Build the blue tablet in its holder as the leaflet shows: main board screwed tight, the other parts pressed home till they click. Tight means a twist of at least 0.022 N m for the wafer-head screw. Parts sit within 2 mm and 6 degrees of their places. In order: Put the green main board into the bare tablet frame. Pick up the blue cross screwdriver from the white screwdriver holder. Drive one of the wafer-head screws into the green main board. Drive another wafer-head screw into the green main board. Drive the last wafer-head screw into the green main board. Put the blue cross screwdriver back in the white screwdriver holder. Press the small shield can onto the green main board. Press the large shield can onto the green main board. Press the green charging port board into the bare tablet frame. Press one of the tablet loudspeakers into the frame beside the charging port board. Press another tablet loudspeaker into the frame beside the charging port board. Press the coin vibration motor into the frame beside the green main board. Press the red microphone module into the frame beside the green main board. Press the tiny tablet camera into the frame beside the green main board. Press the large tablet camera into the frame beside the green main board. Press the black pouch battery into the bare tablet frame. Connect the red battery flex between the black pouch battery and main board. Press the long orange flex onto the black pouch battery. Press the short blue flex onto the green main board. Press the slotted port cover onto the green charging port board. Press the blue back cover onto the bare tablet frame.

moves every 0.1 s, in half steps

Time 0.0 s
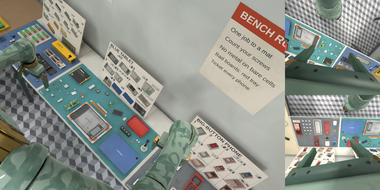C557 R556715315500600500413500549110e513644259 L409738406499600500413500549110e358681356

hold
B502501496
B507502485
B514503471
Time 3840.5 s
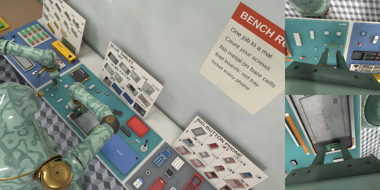C557 R453814409500600500431500428045e500741356 L412799449500600500441500581025e341734449

R502508496
R501504498502500501514
R500502500500500500506
hold
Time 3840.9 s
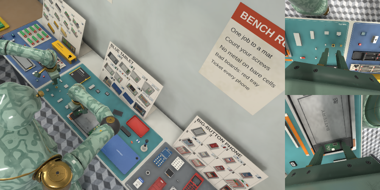C557 R454815409500600500431500428051e500742355 L412799449500600500441500581025e341734449

hold
hold
R498494499
R498488499
R497488503
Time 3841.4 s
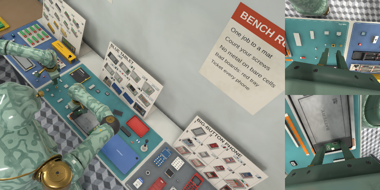C557 R453814409500600500431500428051e500741356 L412799449500600500441500581025e341734449

R494494504
hold
R497500501
hold
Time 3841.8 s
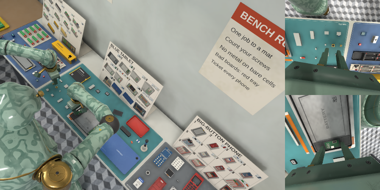C557 R453813409500600500431500428051e499741356 L412799449500600500441500581025e341734449

R500500500502500501460
R500500500502500501460
R501498498500500500460
R499498497500500500481
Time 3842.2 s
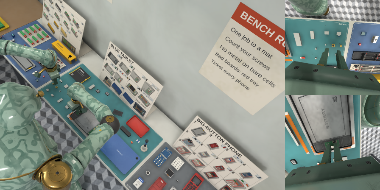C557 R453813409500600500431500428000e500741356 L412799449500600500441500581025e341734449

hold
R500500500
R500502500
R500504500
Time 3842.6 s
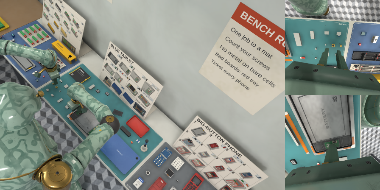C557 R453814409499600500431500428000e500741356 L412799449500600500441500581025e341734449

R500506500
R500506500
hold
hold
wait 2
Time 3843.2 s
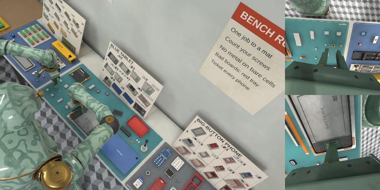C557 R453814410500600501431500428000e499742356 L412799449500600500441500581025e341734449

R498496499 L524500499500500500511
R502488496 L552502500500498500500
R514472487 L580508501500494500500
R529462473 L596512499502494501500
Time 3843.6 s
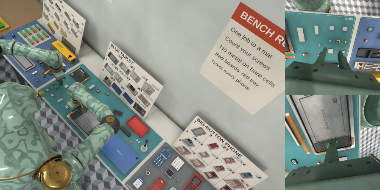C557 R454812409500600501431500428000e501740355 L422800450500600499439500579036e351736452

R549466451 L605512499503494499500
R567474435 L607512500503492499500
R577480426498500499500 L607514500501492498500
R580484425 L607514498501492498500
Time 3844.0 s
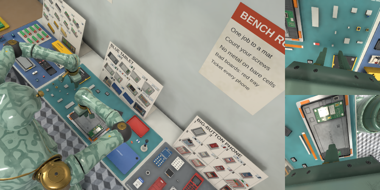C557 R464806399500600501431501428000e515735344 L441803449499600500436500577036e373740453

R578484422 L607512500501492498500
R578484422 L607512500503492499500
R578486422 L604516501503492497500
R578486424 L598520500502492496500
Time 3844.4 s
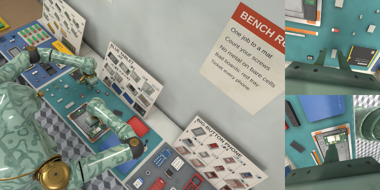C557 R481803383500600501431500428000e527732325 L464806449499600500432500573036e395742448

R578484424 L572524500
R578484424 L541526500
R578486424 L517516501
R574488429
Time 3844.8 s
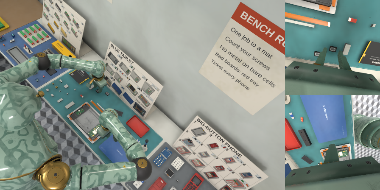C557 R499799365500600501431500428000e534729303 L477811449500600499430500571036e406745442

R556496444 L500500500
R537506464
R519506482
hold
